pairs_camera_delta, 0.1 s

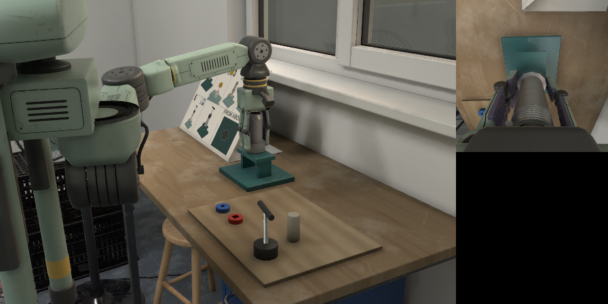R 75 -32 1396, 3 94 34, 90 -17 40, 50. Base. Camera 540, -3 -94 -33

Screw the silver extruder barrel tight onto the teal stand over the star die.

position x=+1 y=+0 z=-1 rotation rx=+0.3 ry=+25.3 rz=+9.1 grip=-9 | base forward=+0 left=+0 turn_left=+0.0
